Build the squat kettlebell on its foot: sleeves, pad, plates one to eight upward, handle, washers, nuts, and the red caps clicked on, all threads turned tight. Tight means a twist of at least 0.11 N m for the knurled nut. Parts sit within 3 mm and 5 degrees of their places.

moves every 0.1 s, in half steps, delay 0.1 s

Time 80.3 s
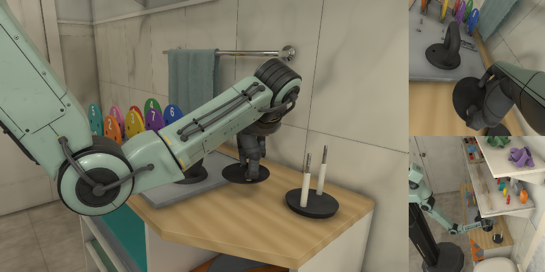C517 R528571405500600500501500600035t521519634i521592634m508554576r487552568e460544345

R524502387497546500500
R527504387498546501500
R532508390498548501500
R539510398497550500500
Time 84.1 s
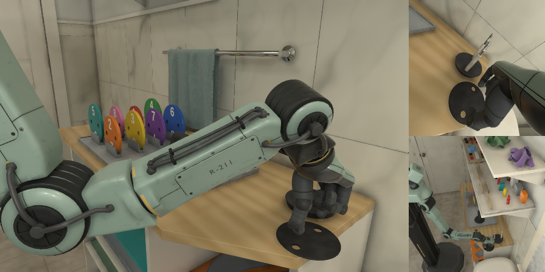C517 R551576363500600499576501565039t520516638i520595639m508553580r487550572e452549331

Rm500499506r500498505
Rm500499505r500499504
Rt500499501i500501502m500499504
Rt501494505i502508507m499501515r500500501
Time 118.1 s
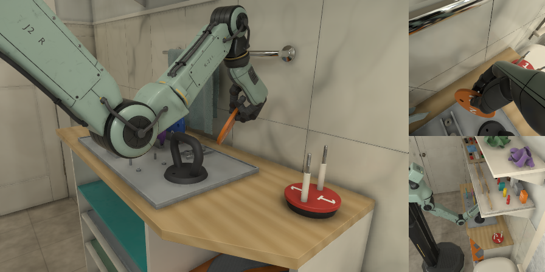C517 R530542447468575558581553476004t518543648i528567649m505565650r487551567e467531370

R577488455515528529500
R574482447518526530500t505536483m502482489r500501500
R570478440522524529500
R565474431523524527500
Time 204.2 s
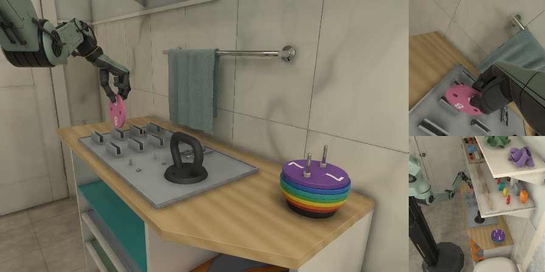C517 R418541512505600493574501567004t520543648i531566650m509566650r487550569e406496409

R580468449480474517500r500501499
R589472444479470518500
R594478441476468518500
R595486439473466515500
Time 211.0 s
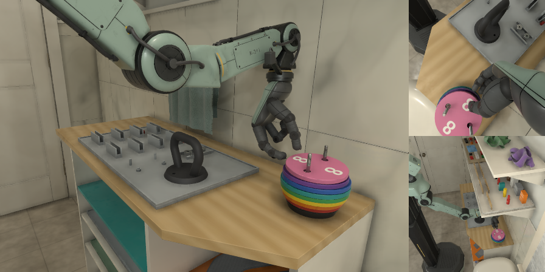C517 R549554408545574450441567546028t520533649i530579649m506583650r487548580e478505374

Rm502496500
hold
hold
hold
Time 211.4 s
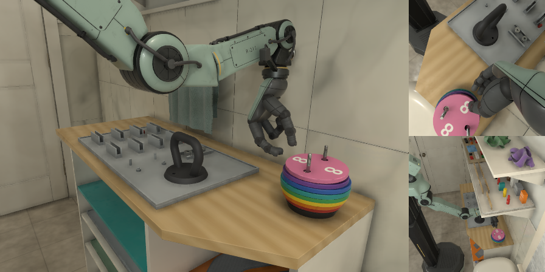C517 R548553408544574449441567546027t520533649i531579650m508579650r487548580e478505374

hold
hold
R497500500
hold
hold
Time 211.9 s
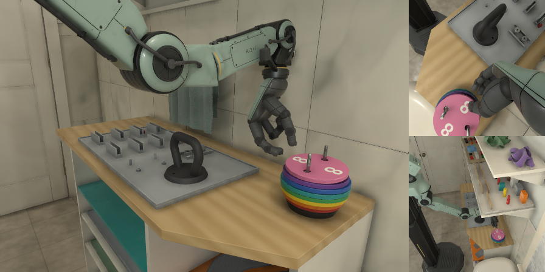C517 R548553408544574449441567546027t520533649i531579650m508579650r487548580e478505374

hold
R498506510506514500500t500496500i500504500m500505500
R493514522514530501500t500492500i500508500m500508500
R483514533520544502500t500489500i500511500m500511500
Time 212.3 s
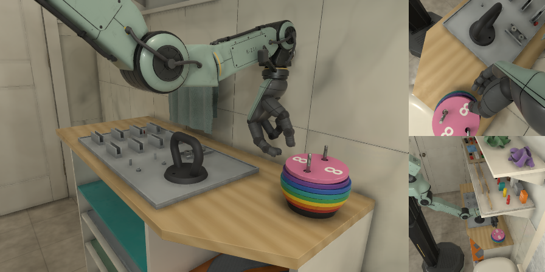C517 R547554410540576448445565552031t520531649i531581650m508581650r487548580e478505374

R470510539523554502500t500490500i500510500m500510500
R457500542523558502500
R446490541523560502500
R441482535524558500500
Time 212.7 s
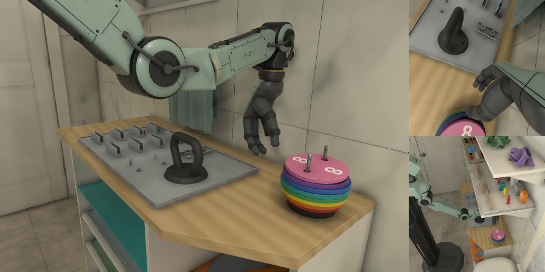C517 R539556419518584449472554579053t519521649i531592650m508593650r487548580e477507373

R435480529524558500500t500499500
R433476523524556500500
R432472516523554499500
R428466512520552496500
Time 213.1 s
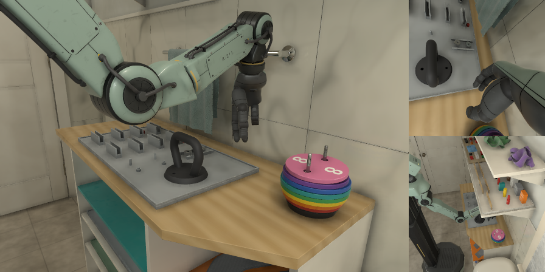C517 R523551426499593462511538592054t519520649i531592650m508593650r487548580e467517368

R427462507518552493500
R423460505518554493500
R416462504519556492500
R412474505519556489500
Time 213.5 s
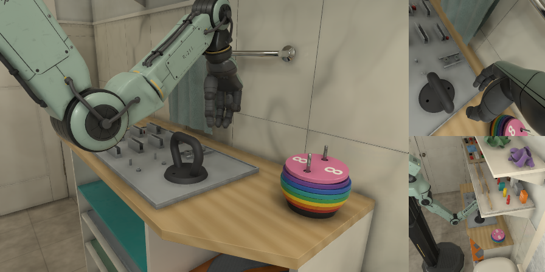C517 R504541428492598482555519582054t519520649i531592650m508593650r487548580e449529360

R412494505520556486500
R426516503520548486500
R447536503515536487500
R467536502509522492500
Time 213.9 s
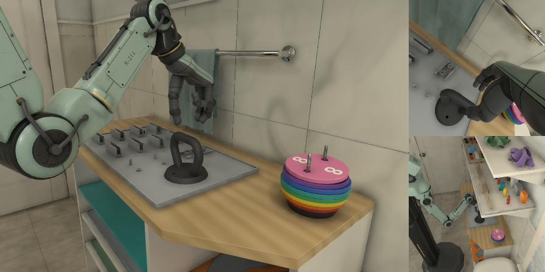C517 R488544430499600499582502558054t519520649i531592650m508593650r487548580e432536349

R487520500
hold
R500500500500500500500
hold
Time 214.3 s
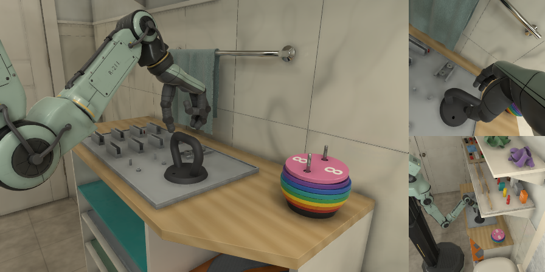C517 R487546430500600501584500555054t519520649i531592650m508593650r487548580e429537347

hold
R518484484500496500500
R539468466500490500500
R559472446498486501500
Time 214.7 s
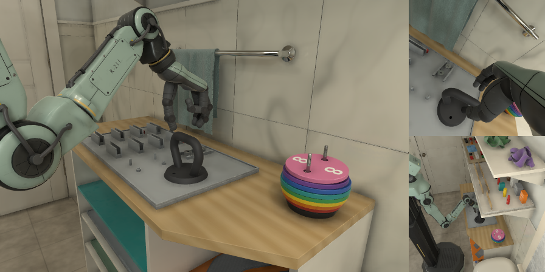C517 R489544428500600501582499557054t519520649i531592650m508593650r487548580e430537347

R575482431498484501500
R582490424500482500500
R582494424500482500500
R583498421499482498500
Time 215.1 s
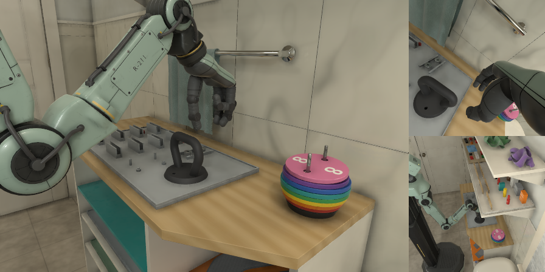C517 R506540413500600501574500567054t519520649i531592650m508593650r487548580e436536344

R583500418499480498500
R584500417499480498500
R586500413499482498500
R586502410500480500500
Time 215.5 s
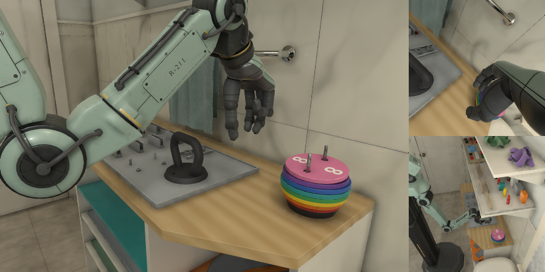C517 R524540395500600500563500578054t519520649i531592650m508593650r487548580e445535340

R585504409500480500500
R586512413499480498500
R588522419499478498500
R589532429499480498500
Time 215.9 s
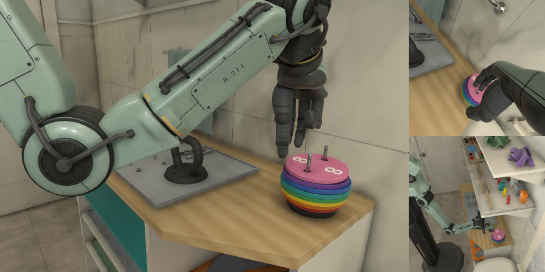C517 R544542375500600501549500587054t519520649i531592650m508593650r487548580e459530334

R585542443499482498500
R574548457499484498500
R557550477499488498500
R537548494499492498500
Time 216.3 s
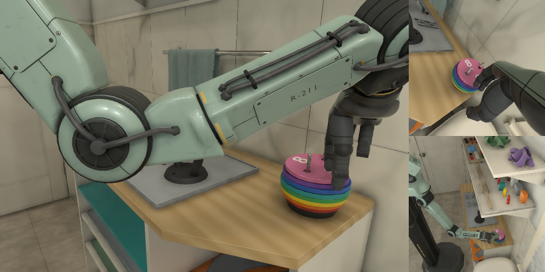C517 R562552363500600500536500593054t519520649i531592650m508593650r487548580e473523329

R516538510
R500526518
R496512520
R497504515
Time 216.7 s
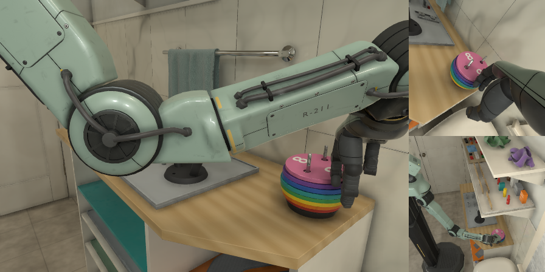C517 R565559365500600500534500594054t519520649i531592650m508593650r487548580e476521329

R498500513
R498502513i501503501
Ri501505501
Ri501507501
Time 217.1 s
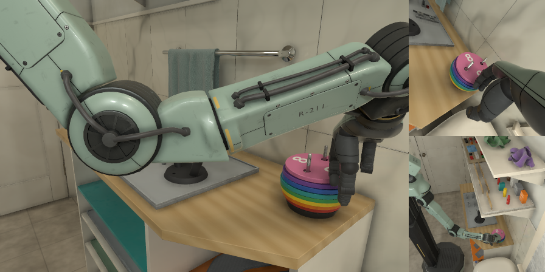C517 R565559367500600500534500594052t519520649i530588649m508593650r487548580e476522330

Ri501508501
Ri502508501
R497498500i502509501
R498490489498498501500i502509501
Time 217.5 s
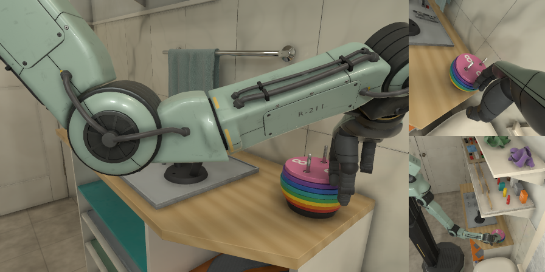C517 R565559366500600500534500594053t519520649i530589650m508593650r487548580e476522330

R497474481i502509500
R494448484498502501500
R483432499500506500500i499498499
R457434529500510500500i499495500
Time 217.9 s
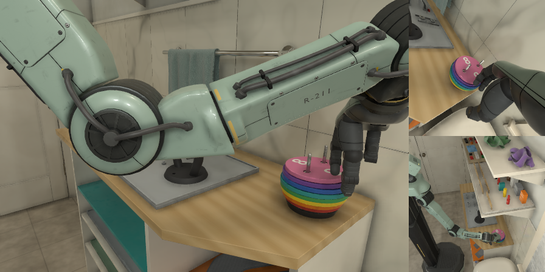C517 R564551364500600499535500594057t519520649i532599650m508593650r487548580e477521329

R431442554500514503500i499495500
R415454570500520503500
R409464581500522500500
R403474586500522500500i500499500
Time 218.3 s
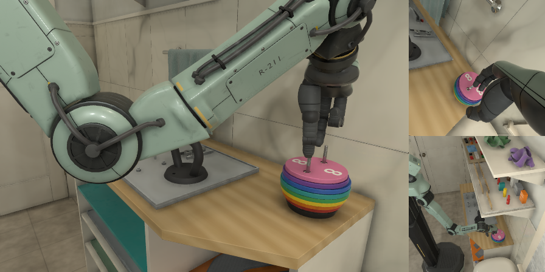C517 R548539376500600500547500588055t519519649i531593650m508593650r487548580e468526334

R402482589501522502500
R404490588501522502500
R404494588500520503500
R406498584501520502500
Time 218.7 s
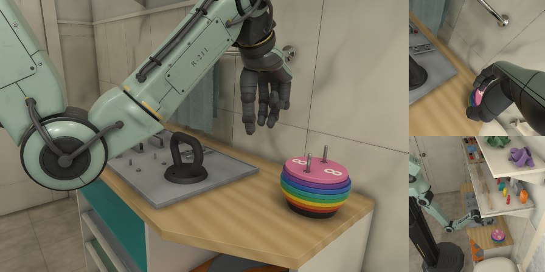C517 R524535398500600499563500578054t519519649i531593650m508593650r487548580e450533342

R410502580501520502500
R415508576501520502500
R416512574500518500500
R416518574500518500500
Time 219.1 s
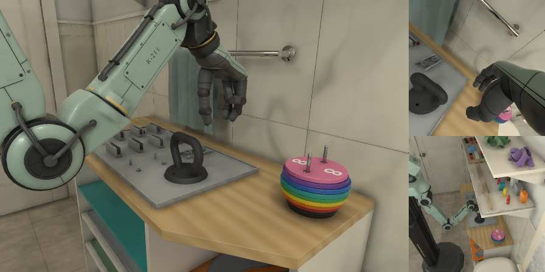C517 R507536413500600500573500568054t519519649i531593650m508593650r487548580e441535345

R415528573501520502500
R424536565503516500500
R444540548502512499500
R467536529500508500500
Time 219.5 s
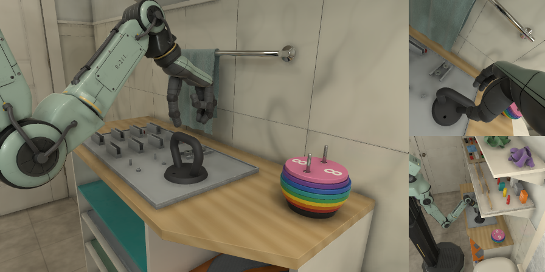C517 R488544429501600500583499557054t519519649i531593650m508593650r487548580e430536347

R486518512
R498504501
hold
hold
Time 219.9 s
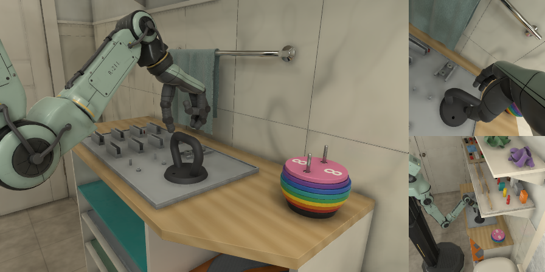C517 R487547430501600500583500555054t519519649i531593650m508593650r487548580e429537347

R500516500t500503500i500496500m500497500
R502534499501500502500t500505500i500495500m500495500
R502540499i500494500
R502538499t500504500i500494500m500495500
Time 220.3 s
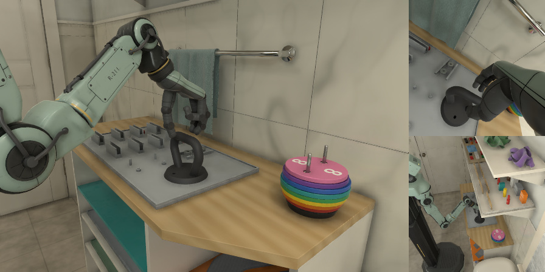C517 R487551430500600500583500555047t520523649i531589650m508589650r487548580e428537345

R502538499t500504500i500494500m500495500
R502538499i500494500m500495500
R502522499t500504500i500494500m500495500
R500506500t500504500i500494500m500495500
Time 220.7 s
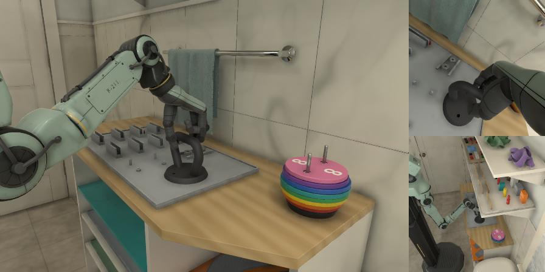C517 R487560430500600500583500556035t520527649i531580650m508583650r487548580e426538341

Rt500504500i500494500m500495500
Rt500504500i500494500m500495500
Rt500504500i500494500m500495500
Rt500505500i500494500m500495500
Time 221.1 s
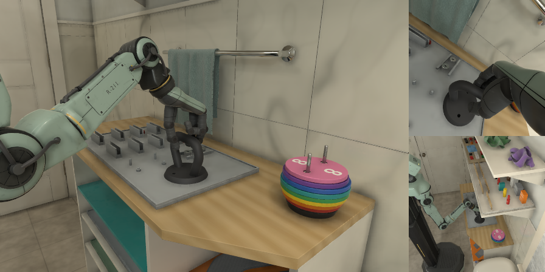C517 R487560430500600500583500555024t520532649i531573650m508576650r487548580e426538341

Rt500505500i500494500m500495500
Rt500505500i500499499m500495500
Rt500505500m500495500
Rt499505500i499500499m500495500
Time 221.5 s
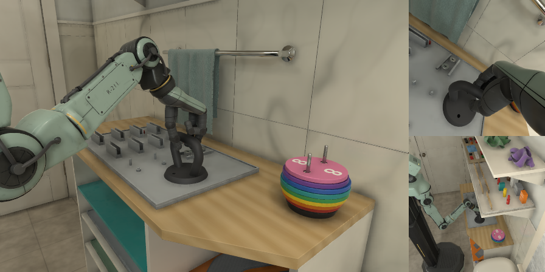C517 R487560430500600500583500555014t520538649i531571650m508571650r487548580e426538341

Rt499505500m500495500
Rt500505500m500500499
Rt500505500m500501499
Rt500505500
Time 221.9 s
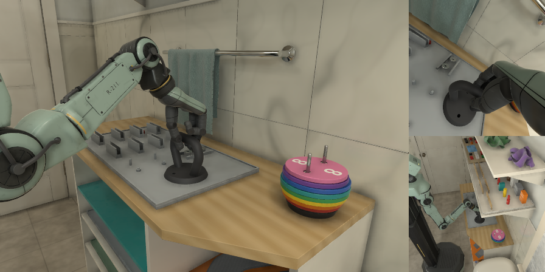C517 R487560430500600500583500555008t519543649i531572650m508569650r487548580e426538341

Rt500505500
Rt501506498i500497499m499497499
Rt502519492i498490496m499490495r500500497
R500494500t504531485i497483494m499484492r500500496
R500476500t504534483i497482493m499483491
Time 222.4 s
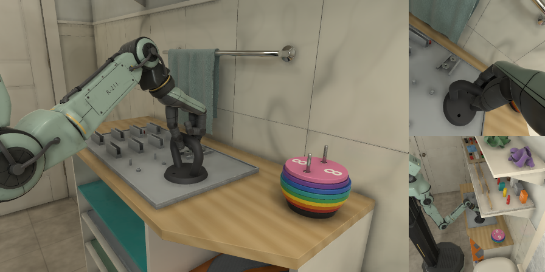C517 R487560430500600500583500555003t520547648i531571649m508569649r487548579e426538341

R503452500t504531485r500500496
R506434498t504529486m498486493
R512424492500498500500r500500497
R537422482r500501497
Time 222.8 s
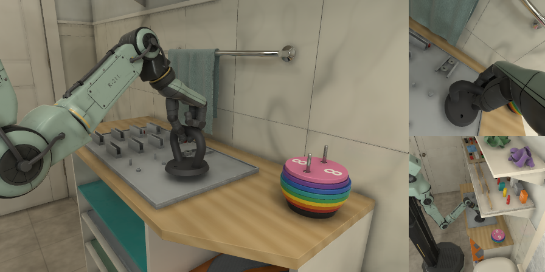C517 R488553430500600500583500555000t519552646i531569649m509566648r487548574e428537344

R562426471500498500500
R578432462500498500500r500501497
R584438457500498500500
R584440457t506527487i496483493r500501497
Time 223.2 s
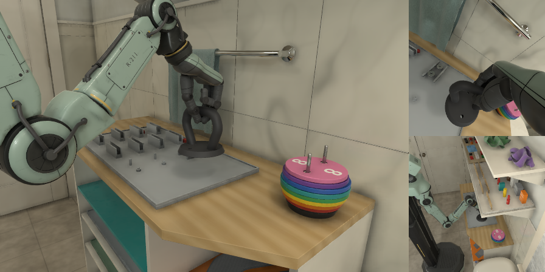C517 R500539424499600500582501557000t518552646i531569649m508566648r487550571e436535350

R584442457500498497500
R586444455500496497500
R587448454i498482493r500501499
R589452453499498498500
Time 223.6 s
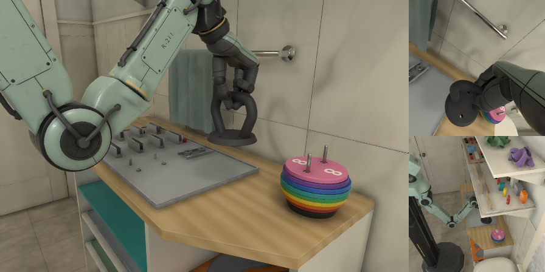C517 R521527413499600501581500559000t519552646i529569649m508565648r487551568e454529353

R592458453
R592462453500498497500
R592468453500498497500
R593472452500498497500
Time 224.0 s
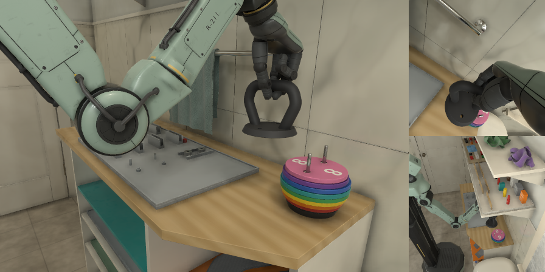C517 R542520403499600500580501561000t519552646i531568649m508565648r487551567e469522352

R590478452500498497500
R575496462500498497500
R552512474500498497500
R525510486
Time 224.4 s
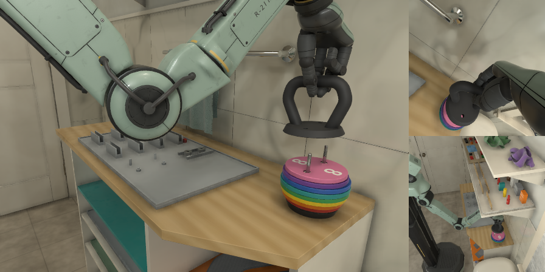C517 R561520394499600500578501562000t518552646i531569649m508565648r487551567e479517348

R505496496502500496500
R496490501
hold
hold
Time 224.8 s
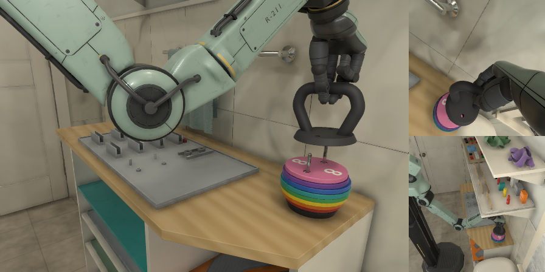C517 R563521393500600500578500562000t519552646i531568649m508565648r487551567e479517348

hold
R497490500
R496488498
R496488498t507527487
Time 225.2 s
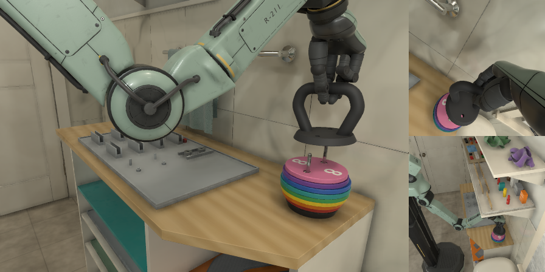C517 R563521393500600500578500562000t519552646i531568649m508565648r487551567e478517348

hold
hold
R497498500503504500500
R494508500504510502500
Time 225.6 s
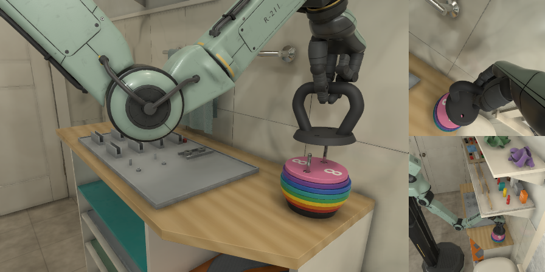C517 R563522393500600501579500561000t519552646i531569649m508565648r487551567e478517347

R493512498505512503500
R493510498505510503500
Ri496482492
R499492498500502500500
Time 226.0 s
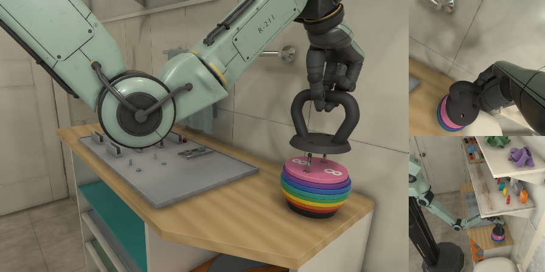C517 R562525393497600504583500556000t519552646i531569649m508565648r487551567e476519347

hold
hold
R497494500
R498498501
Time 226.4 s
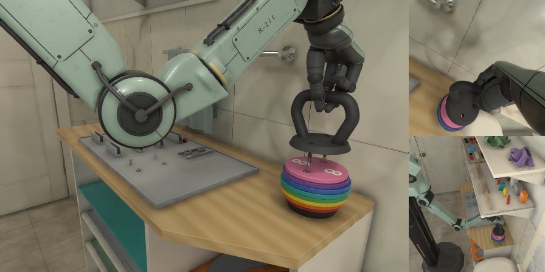C517 R562526393497600504583500555000t519552646i531568648m508565648r487551567e476519347

R497500500
R499498498
R499500498
R499502498
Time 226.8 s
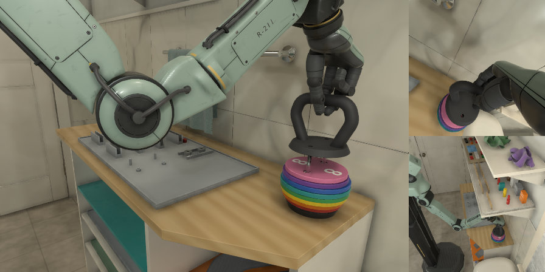C517 R562528393497600504583500555000t519552646i531568648m508565648r487551567e475520347

R496498498502500499500
hold
hold
Rt508526487
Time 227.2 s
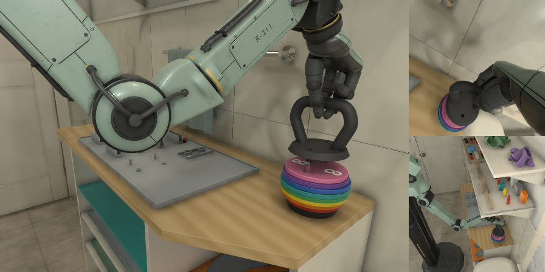C517 R562529393497600504583500555000t519552646i531568648m508565648r487551567e474521346

hold
R500492500
R502508499501500502500
R502528496503500503500
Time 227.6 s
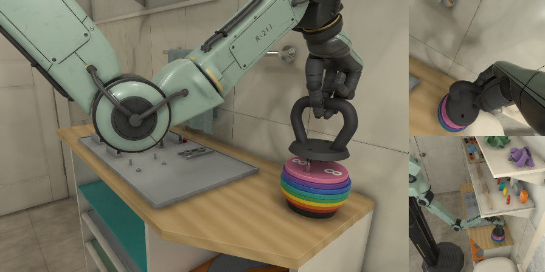C517 R562529393497600504583500555000t520552646i531568648m508564648r487551567e474520346

R500536494
R500530497503500500500
R499512498
hold
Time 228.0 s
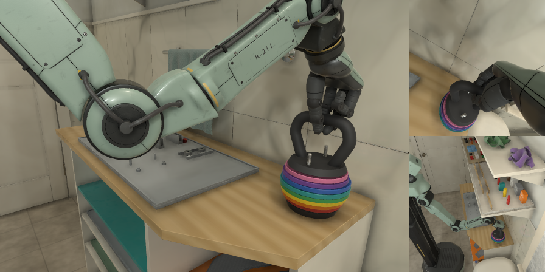C517 R562538393495600506583501556000t520552646i531568648m508564647r487551567e471523344

R497492500
hold
R497498500500500500500t505522491i496484494m499490495
Rt502509497i498493498m500496498
Rt500499500i501500500m500501500
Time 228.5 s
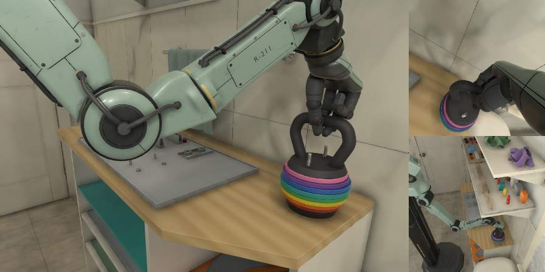C517 R562538393495600506583501555000t520552646i530568648m508563647r487551567e471523344

Ri501501500
Rt500499500m500501500
Ri500500499m500501500
Rt500498500i500501500m500502500
R500498500t500492500i500506500m500508500r500499502
